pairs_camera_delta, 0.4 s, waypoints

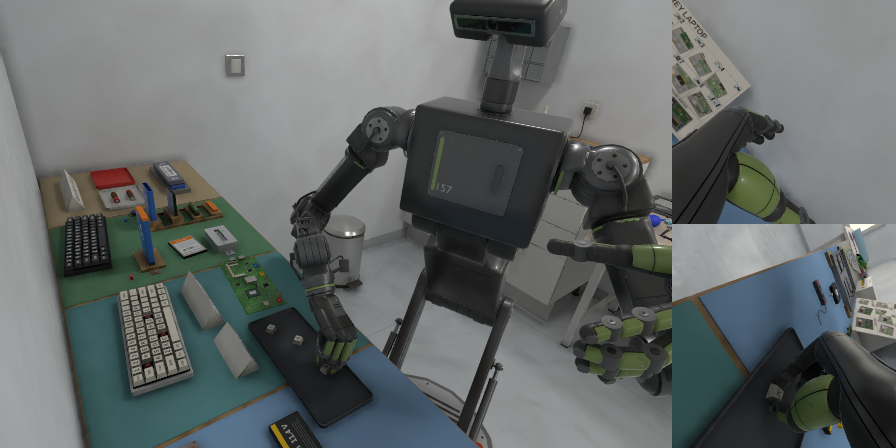R -17 276 798, -29 94 17, 75 34 -56, 4, tips 14 33 125, 16 60 126, 6 44 74, -10 40 66, -22 39 59. L 213 56 361, -97 -2 24, 21 -56 80, 96, tips 15 12 123, 21 -106 124, 4 -106 125, -13 -107 122, -28 -104 102. Base. Camera 633, 8 -88 -46

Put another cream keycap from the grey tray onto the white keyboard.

R: position x=-8 y=-21 z=-8 rotation rx=+0.0 ry=+2.2 rz=+1.1 grip=-3 thumb thumb_x=+2 thumb_y=+7 thumb_z=-2 index index_x=+1 index_y=-6 index_z=-2 middle middle_x=+0 middle_y=+0 middle_z=-3 ring ring_x=+0 ring_y=+0 ring_z=-3 little little_x=+1 little_y=+0 little_z=-3 | L: position x=+0 y=+0 z=+0 rotation rx=+0.0 ry=+0.0 rz=+0.0 | base forward=+0 left=+0 turn_left=+0.0
